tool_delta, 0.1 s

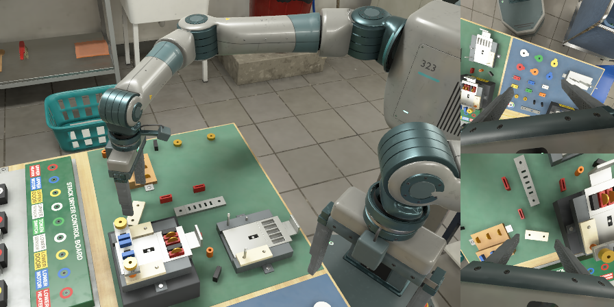R -193 767 706, 1 100 0, -12 1 -99, 94. L 213 551 328, 0 100 0, 74 0 -67, 128. Base. Camera 845, 4 66 75, 100 -5 0

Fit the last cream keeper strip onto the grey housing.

R494498531500499497500 L500500500 B500500500
